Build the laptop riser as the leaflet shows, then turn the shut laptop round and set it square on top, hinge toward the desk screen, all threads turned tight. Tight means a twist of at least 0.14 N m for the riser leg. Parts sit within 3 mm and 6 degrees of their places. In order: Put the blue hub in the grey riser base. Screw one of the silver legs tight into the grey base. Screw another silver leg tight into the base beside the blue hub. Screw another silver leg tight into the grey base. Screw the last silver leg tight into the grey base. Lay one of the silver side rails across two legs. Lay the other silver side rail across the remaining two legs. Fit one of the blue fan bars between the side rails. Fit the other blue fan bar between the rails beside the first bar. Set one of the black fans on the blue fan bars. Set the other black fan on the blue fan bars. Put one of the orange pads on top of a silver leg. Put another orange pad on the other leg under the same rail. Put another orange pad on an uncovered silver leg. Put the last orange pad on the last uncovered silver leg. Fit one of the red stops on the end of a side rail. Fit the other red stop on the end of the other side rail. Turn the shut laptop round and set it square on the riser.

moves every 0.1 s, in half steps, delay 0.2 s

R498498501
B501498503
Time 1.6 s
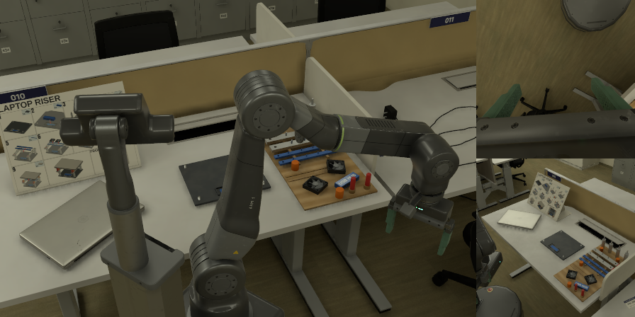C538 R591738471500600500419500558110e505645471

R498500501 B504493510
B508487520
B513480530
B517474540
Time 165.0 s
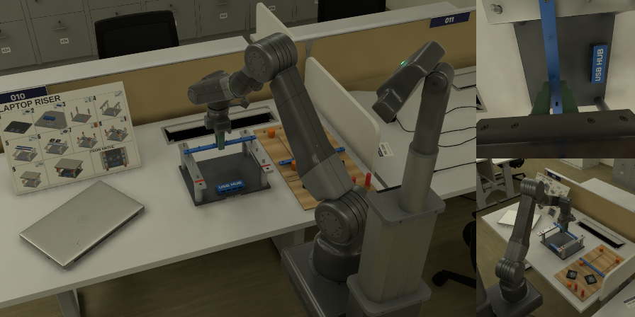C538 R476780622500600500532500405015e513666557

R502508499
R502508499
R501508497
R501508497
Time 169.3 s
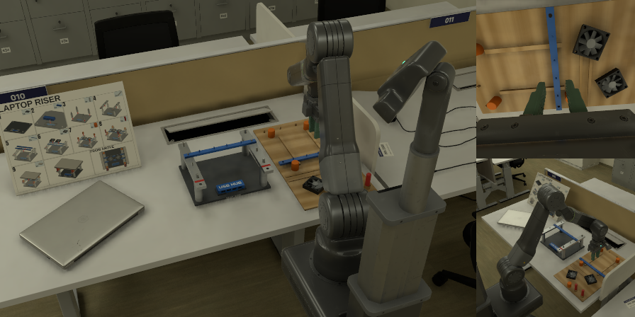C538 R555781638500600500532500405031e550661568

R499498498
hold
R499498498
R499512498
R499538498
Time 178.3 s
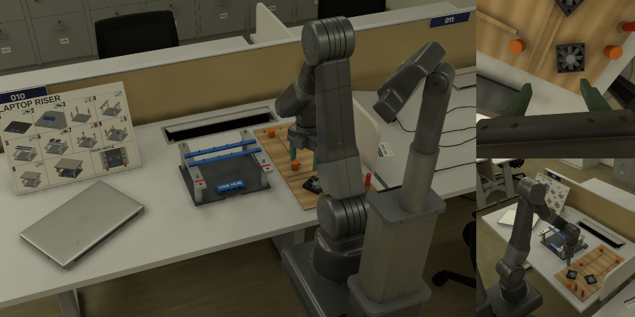C538 R545786601500600500577500436075e545651549

R532534494
R519520494
hold
hold
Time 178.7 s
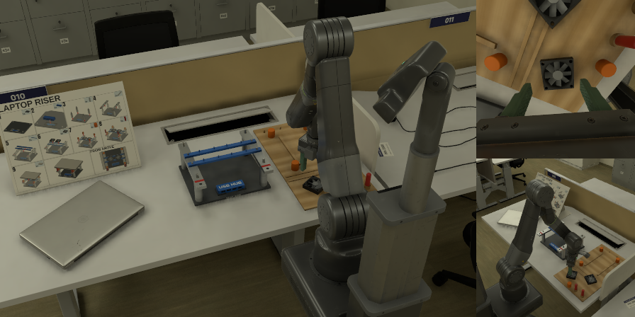C538 R553795600500600500577500436075e547655557

hold
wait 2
R497500499
hold
hold
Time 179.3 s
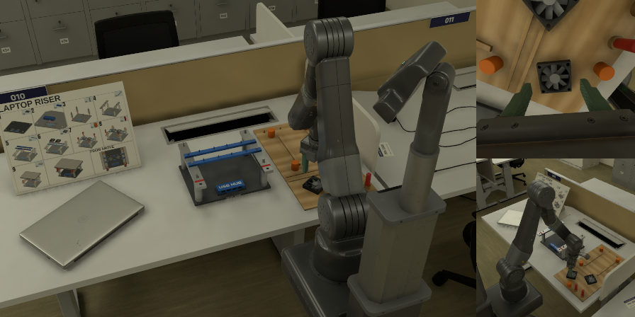C538 R554796600500600500577500436075e547655558

hold
R500518500
R500538500
R500542500
R501536497
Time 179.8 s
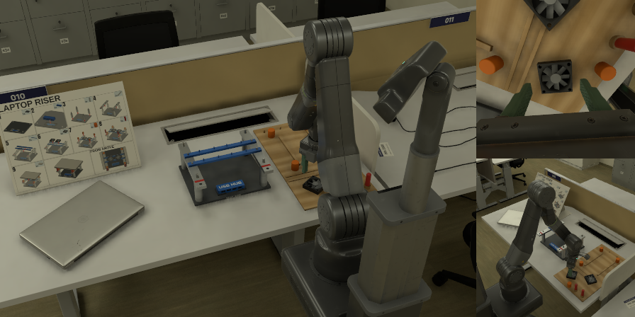C538 R553797600500600500577500436075e547656559

R501522497
R499510498
hold
hold
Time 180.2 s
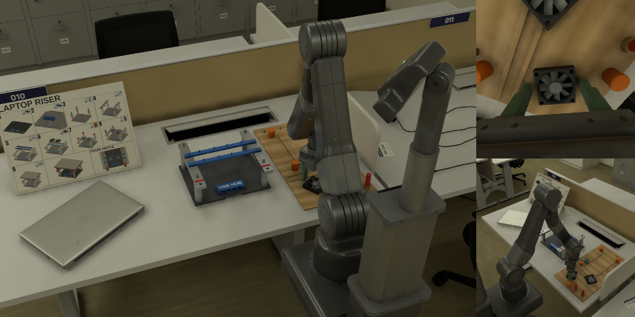C538 R553805600500600500577500436075e545661567

R501498497502500499476
hold
R501500497
hold
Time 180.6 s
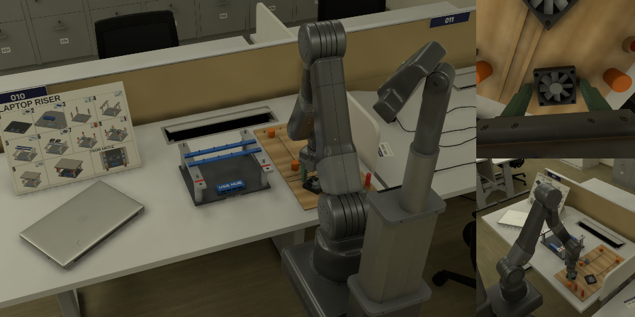C538 R553806600500600500577500436075e545661567

R500500500
hold
hold
hold
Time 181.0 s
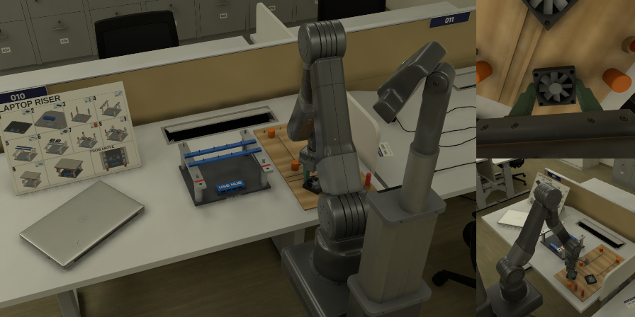C538 R553806600500600500577500436059e545661567

R497472497500502500490
R488444498500506500500
R462424502500512500500
R435414509500518500500
R416410512500520500500
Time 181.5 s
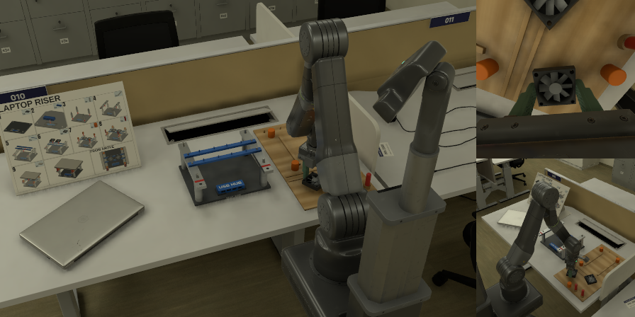C538 R553802600500600500576500435059e545657561

R411416509498520501500
R403428511499518503500
R396442514501518502500
R386464515500520500500
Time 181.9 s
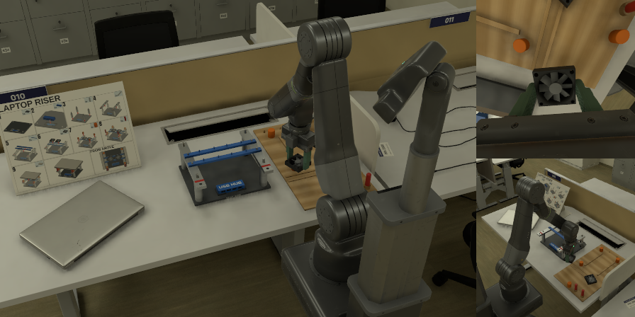C538 R536782602501600500565500424059e543650545

R379484516498520501500
R377496516499520503500
R379498516501520502500
R379500516501518502500
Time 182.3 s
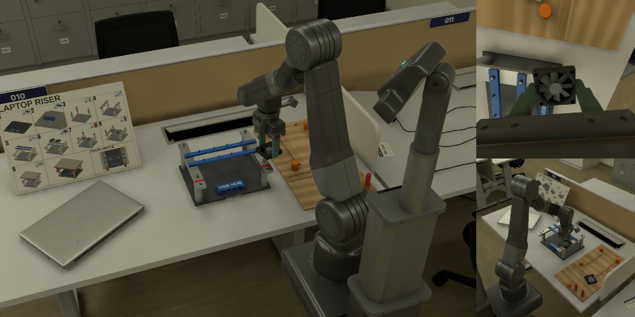C538 R515773605501600500555500417059e535651543

R379500516501518502500
R382500517501518502500
R390500516501518502500
R420510510501512502500
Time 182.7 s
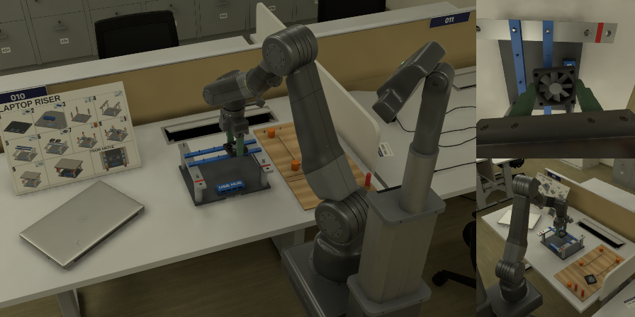C538 R485773609501600500541500409059e522657547

R455518505500506500500
R483514500
R497504499501502502500
hold
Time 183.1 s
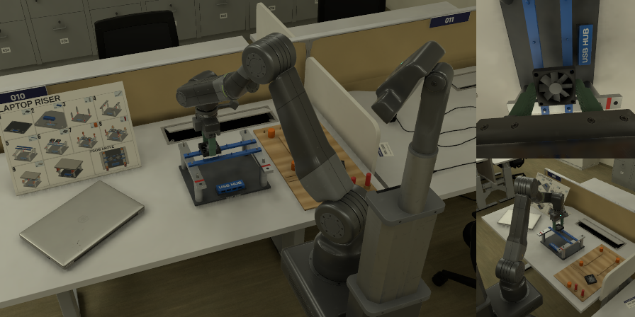C538 R467775612501600500533500405059e511663550

hold
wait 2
R504498500
hold
R504498500
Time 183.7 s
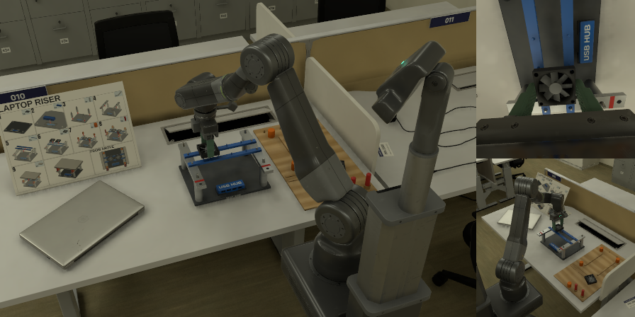C538 R466776612500600500532500405059e511663550

hold
hold
hold
hold
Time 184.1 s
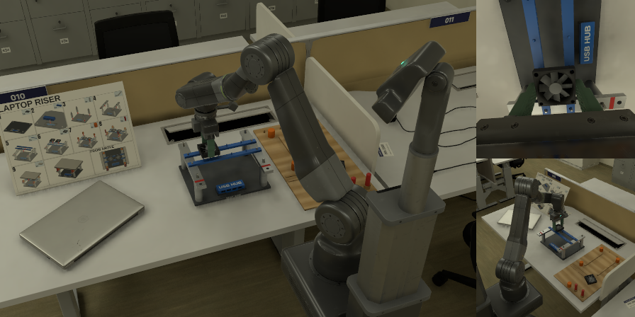C538 R467776612500600500532500405059e511663551

R501502497
R501506497
R502508499
R502506499
R504506499
R503508497
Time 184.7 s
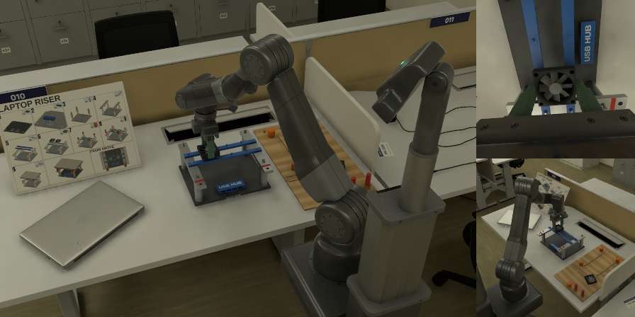C538 R467777612500600500532500405059e510664551

R502508499
R502506499
hold
hold
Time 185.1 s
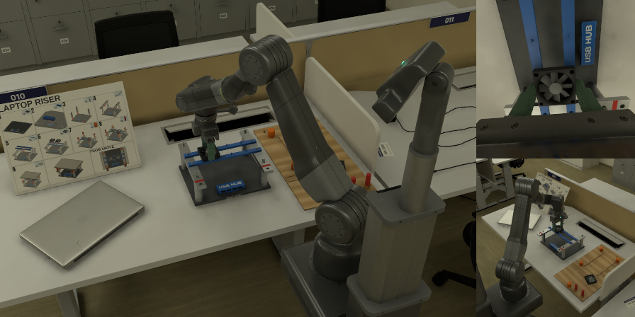C538 R467779612500600500532500405059e510665551

R502498499500500500512
R502496499
hold
hold
hold
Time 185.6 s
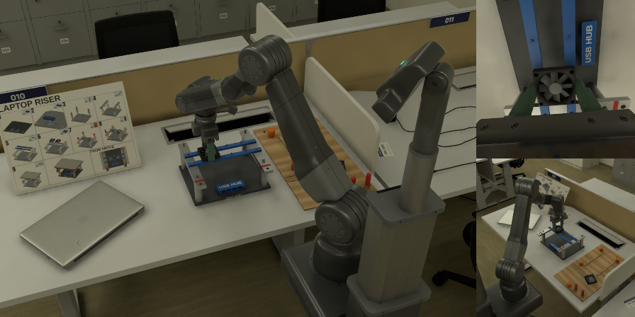C538 R467779612500600500532500405059e510665552

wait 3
R508468499500502500500
R520442501500506500500
R562448505500512500500
R607472509500518500503
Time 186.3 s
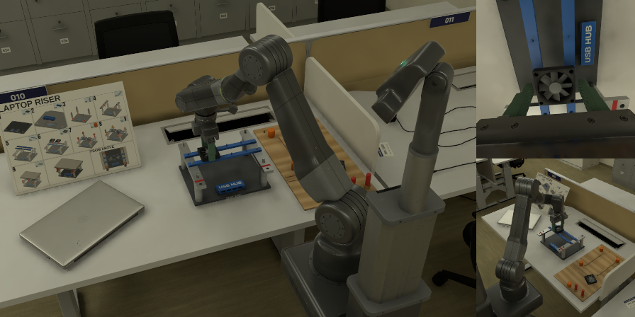C538 R467777612500600500531500405071e511664551

R632488512500520500500
R634496513500520500500
R634498513500520500500
R636498511500520500500
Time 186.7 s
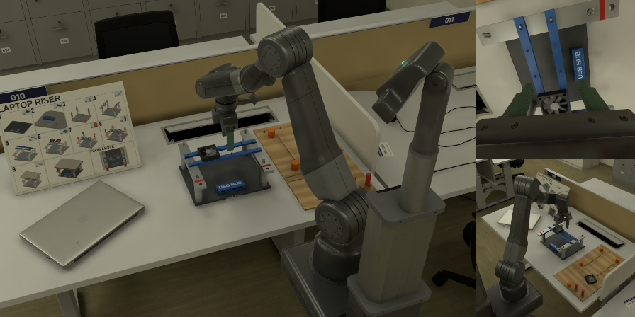C538 R486770614500600500520500402074e523657548

R636498511500518500500
R634500511499518498500
R630502513499520498503
R623506511501518497500
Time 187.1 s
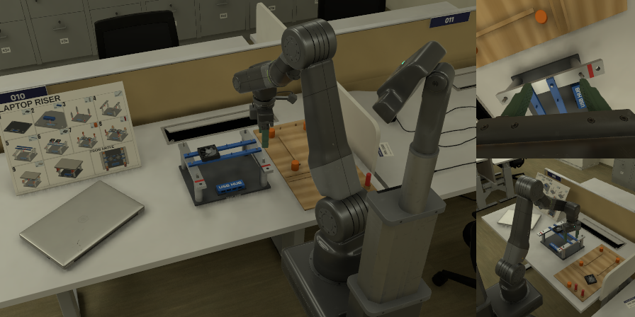C538 R515770617499600500506500400074e536653548

R603516511502512499500
R578524508
R563532507499502498500
R558538505
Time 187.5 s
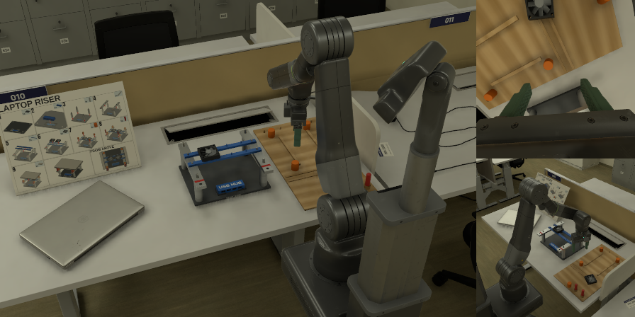C538 R541772620499600500493500400077e546652550

R555542504
R553542503
R553542505
R553542505
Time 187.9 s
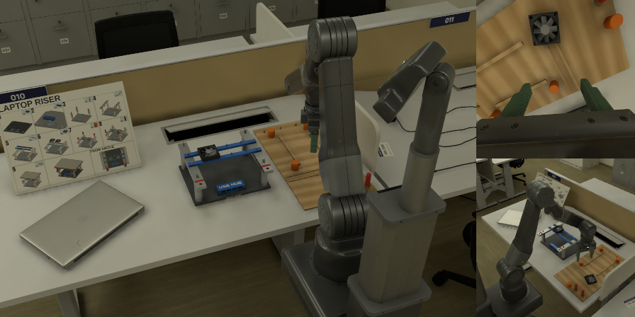C538 R554780621500600500492500400077e550655557

R553542505
R553540503
R548536502
R540530503
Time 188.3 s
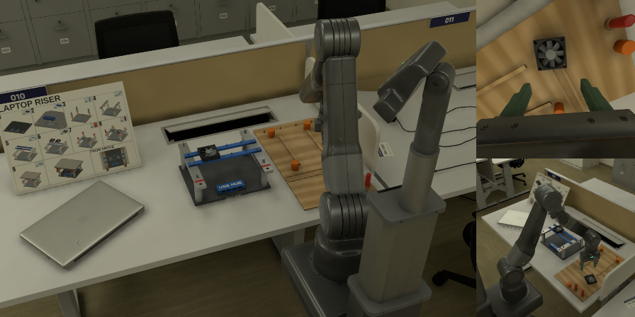C538 R565789623500600500492500400077e554659565

R522518500
hold
hold
R499498498
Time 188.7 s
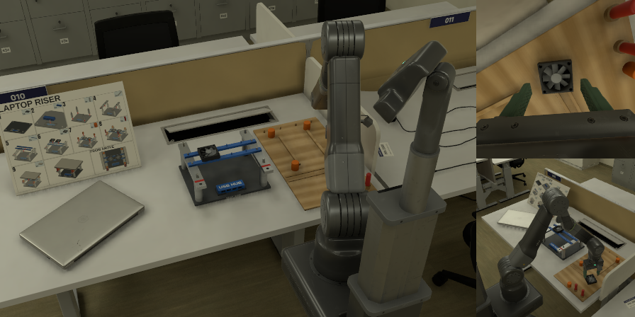C538 R574796623500600500492500400077e558662571

hold
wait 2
R497498497
hold
hold
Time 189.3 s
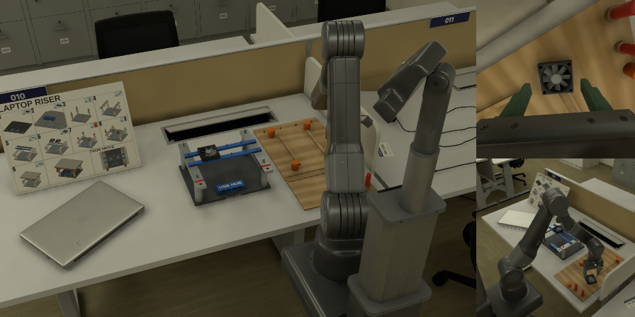C538 R574796623500600500492500400077e558662571

hold
R501514497499498507500
R503528497496496512500
R503536497496496510500
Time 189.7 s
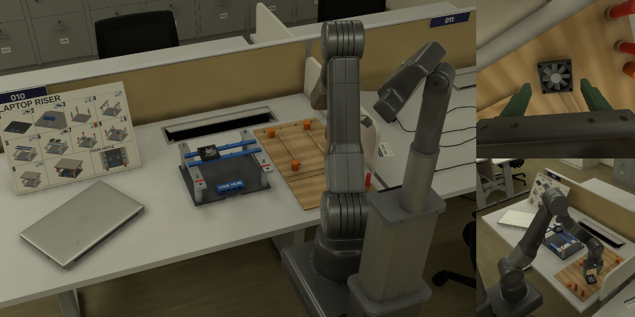C538 R573796623500600500493500400077e558662571

R500536496498498505500
R499524498
R499510498
hold
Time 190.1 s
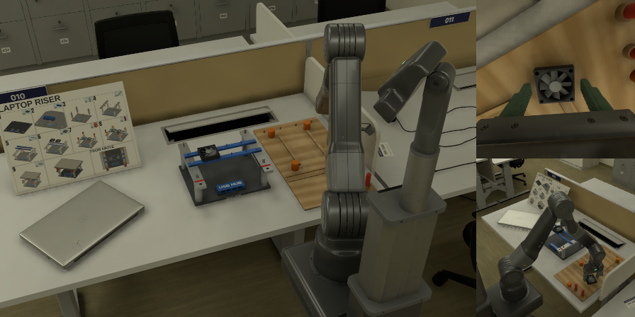C538 R574803623493600497495497400077e560667576

hold
R499498498500500500474
hold
R499500498
hold
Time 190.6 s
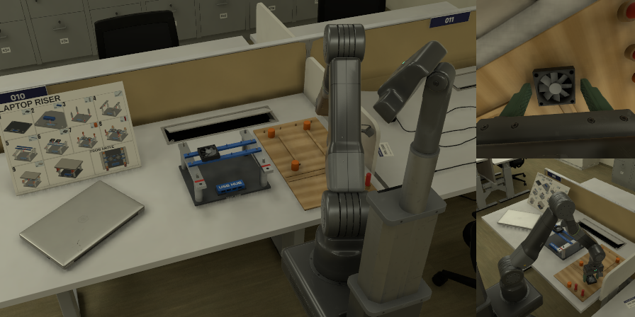C538 R574804623493600497495497400077e560668577

hold
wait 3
R495474498500498500500
R488446498500494500500
R464424495502490499500
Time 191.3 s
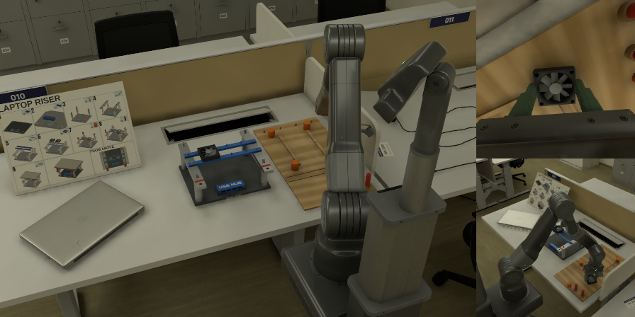C538 R574804623493600497495496400059e560668577

R438416495501488497500
R419412496501488497500
R412416496501488497500
R405428493502486499500
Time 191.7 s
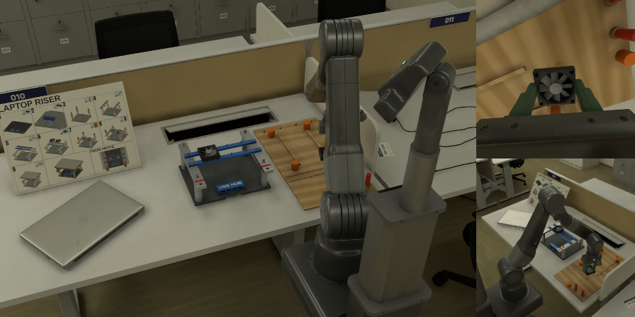C538 R564788622495600497502497400059e556660567

R398442493502486499500
R389464492499486498500
R383482493499486498500
R379494494502486499500
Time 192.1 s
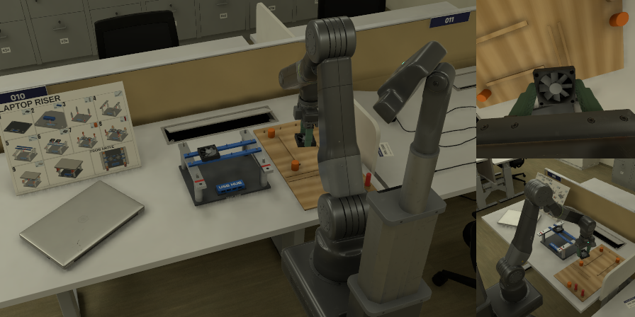C538 R543774622497600498512499401059e548653554

R379498494502488499500
R379500494502488499500
R381500493502488499500
R386498494502488499500
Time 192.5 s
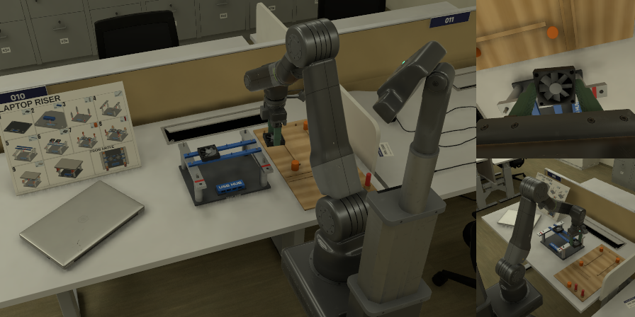C538 R517773620499600498522499402059e537654552

R393500495502488499500
R423510496503490501500
R455520496501494502500
R484514498
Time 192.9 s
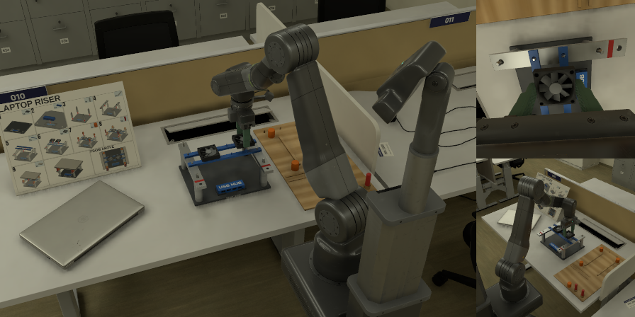C538 R493773620501600500531500405059e525658553

R496504500
hold
hold
hold
R504498499
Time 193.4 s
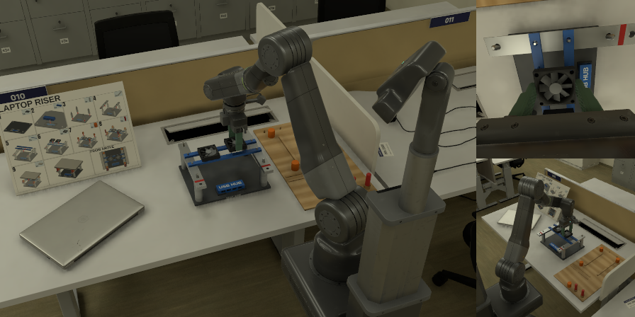C538 R489776619500600500532500405059e521660554

hold
R504498499
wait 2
R502498499
hold
R504502499
R504504499
R502506499
R502506499
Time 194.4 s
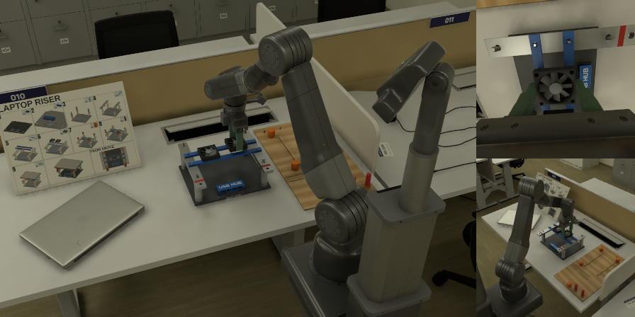C538 R489776619500600500532500405059e522660554

R502508499
R501508497
R501508497
R502506499
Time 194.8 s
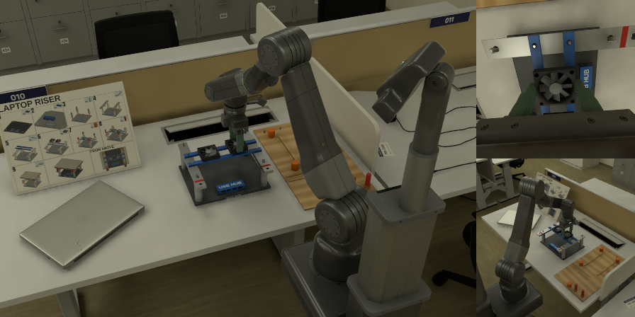C538 R490778620500600500532500405059e521661555

R502502499
hold
hold
R501498497500500500512
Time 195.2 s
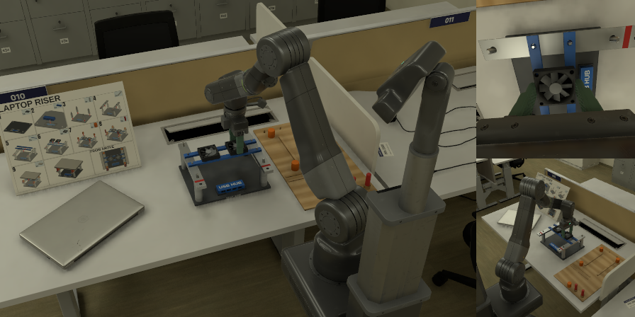C538 R489779620500600500532500405059e520661555

R501496497
R502496499
hold
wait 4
R503472501501500502497
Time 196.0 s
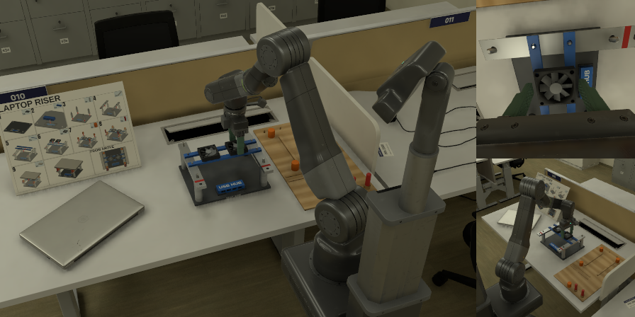C538 R489779620500600500532500405071e521661555

R507448508501500502489
R527450541
R547468576500500500490
R561486599
R562494602502500499492
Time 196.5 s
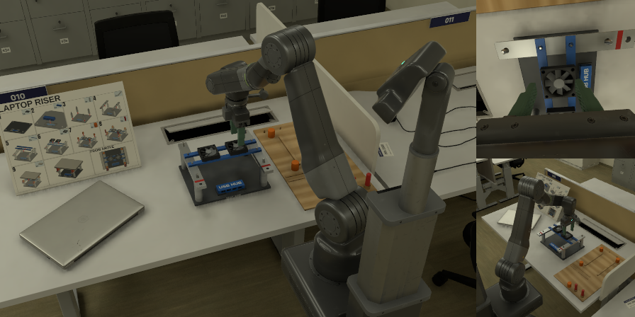C538 R492771623499600500532500405060e524659554

R562500602
R563504598500500500497
R552514583
R540524564
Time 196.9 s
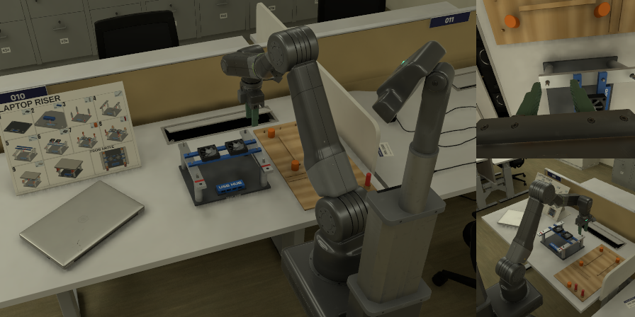C538 R504769645500600500532500405045e528666567

R529532546
R526540539502500499500
R523544536
R520546535
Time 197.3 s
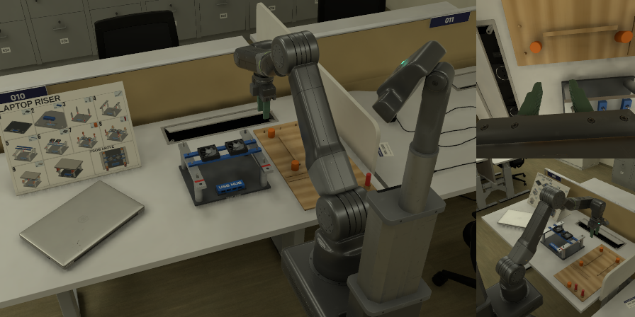C538 R514774660500600499532500405042e530674579

R520546533
R521546530
R519542527
R516534524
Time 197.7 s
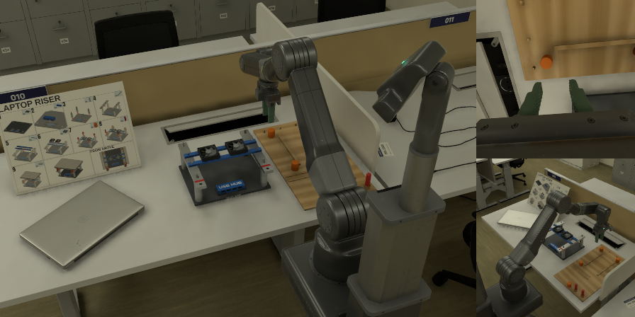C538 R518784668500600500532500405042e530683587

R510520513
hold
hold
hold
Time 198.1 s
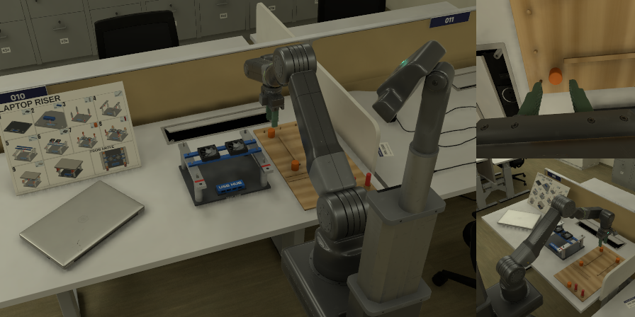C538 R522792673500600500532500405042e531689592

hold
hold
R497498499
R497498497
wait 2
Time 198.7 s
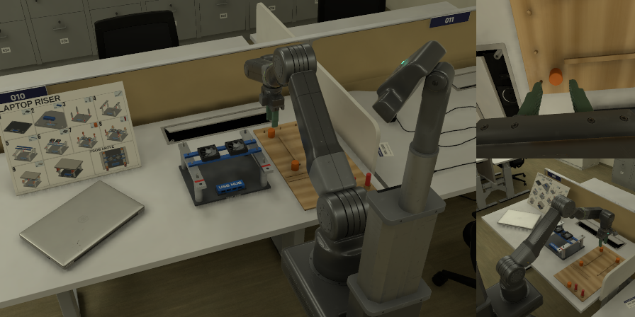C538 R521792673500600500532500405042e531689592

hold
R501524497
R501548497
R499556498
R500544500
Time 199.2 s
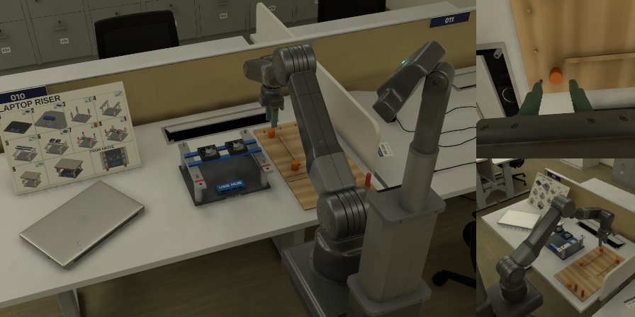C538 R521794673500600500532500405042e531690593

R501528497
R501510497
hold
hold
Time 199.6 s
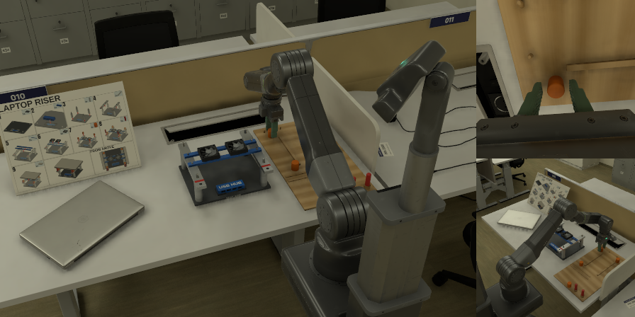C538 R521803673500600500532500405042e530695596

R499500498500500500475
hold
hold
hold
hold
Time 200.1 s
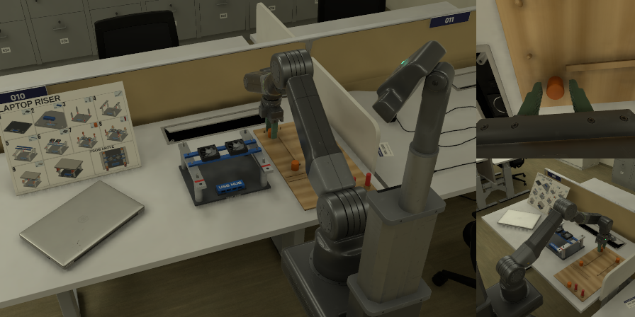C538 R521804673500600500532500405042e530695596

hold
hold
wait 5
R497472497
R491444493
